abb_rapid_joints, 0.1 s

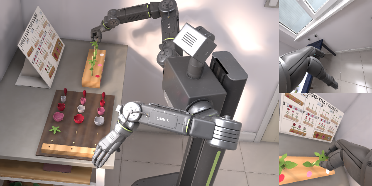R joints 47 119 -68 99 88 -39 47, 322 -657 194, 7 12 -99, 62 -78 -5, 6, tips 13 25 104, 13 51 106, 5 37 56, -9 35 50, -18 34 45. L joints -18 131 32 118 93 -65 74, 483 272 353, 0 0 -100, -94 -34 0, 81, tips 13 10 103, 18 -89 104, 3 -90 105, -11 -90 102, -24 -88 86. Torso joints 689. Base. Camera 726 1116 1402, -28 -71 -65, -95 29 10
T_ROB_R: MoveAbsJ [46.8,119.1,-68.4,99.1,87.7,-39.4,47.2], vmax, fine, tool0;
T_ROB_R: g_MoveTo 6.3;
T_ROB_R: Set_thumb [13.5,25.0,104.5];
T_ROB_R: Set_index [13.0,50.6,105.5];
T_ROB_R: Set_middle [5.4,37.2,56.0];
T_ROB_R: Set_ring [-8.5,34.8,49.5];
T_ROB_R: Set_little [-18.3,33.8,45.0];
T_ROB_L: MoveAbsJ [-17.6,131.1,32.4,118.1,92.7,-65.2,73.6], vmax, fine, tool0;
T_ROB_L: g_MoveTo 80.6;
T_ROB_L: Set_thumb [12.7,10.4,103.3];
T_ROB_L: Set_index [17.7,-89.0,104.2];
T_ROB_L: Set_middle [3.3,-89.5,105.2];
T_ROB_L: Set_ring [-10.5,-90.1,102.1];
T_ROB_L: Set_little [-23.7,-87.9,85.7];
Set_torso [689.0];
Set_base [0.0,0.0,0.0];

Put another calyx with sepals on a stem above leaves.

T_ROB_R: MoveAbsJ [46.7,118.9,-68.8,99.0,87.2,-38.9,47.6], vmax, fine, tool0;
T_ROB_R: g_MoveTo 0.0;
T_ROB_R: Set_thumb [12.5,30.0,103.5];
T_ROB_R: Set_index [13.7,44.9,103.7];
T_ROB_R: Set_middle [5.4,37.2,57.0];
T_ROB_R: Set_ring [-8.5,34.8,50.5];
T_ROB_R: Set_little [-17.3,33.8,46.0];
Set_base [0.0,-0.1,0.0];
